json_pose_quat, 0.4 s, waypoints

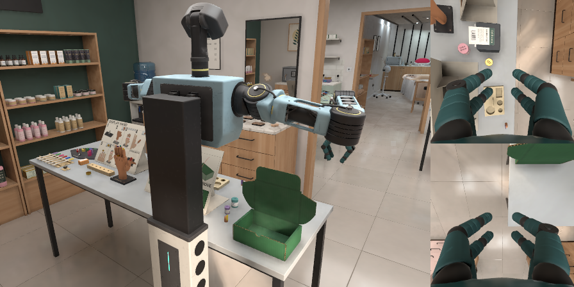R 340 -429 1115, 0 0 -100, 0 100 0, 31, tips 19 -24 131, 19 24 131, -19 24 131, -19 -24 131. L 425 420 1109, 10 32 -94, 99 0 11, 32, tips 19 24 131, 19 -24 131, -19 -25 131, -19 24 131. Base. Camera -795 -691 1515, 77 57 -30, 59 -81 -1
{"right": {"position": [0.340, -0.429, 1.115], "rotation": [0.001, 0.000, -1.000, 0.001], "gripper": 0.031, "thumb": [0.019, -0.024, 0.131], "index": [0.019, 0.024, 0.131], "middle": [-0.019, 0.024, 0.131], "ring": [-0.019, -0.024, 0.131]}, "left": {"position": [0.425, 0.420, 1.109], "rotation": [0.078, -0.691, -0.703, -0.152], "gripper": 0.032, "thumb": [0.019, 0.024, 0.131], "index": [0.019, -0.024, 0.131], "middle": [-0.019, -0.025, 0.131], "ring": [-0.019, 0.024, 0.131]}, "base": [0.000, 0.000, 0.000]}

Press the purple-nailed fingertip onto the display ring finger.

{"right": {"position": [0.340, -0.430, 1.115], "rotation": [0.000, 0.000, -1.000, 0.000], "gripper": 0.032}, "left": {"position": [0.504, 0.279, 1.109], "rotation": [0.054, -0.678, -0.725, -0.112], "index": [0.019, -0.025, 0.131], "ring": [-0.019, 0.026, 0.132]}, "base": [0.000, -0.001, 0.000]}
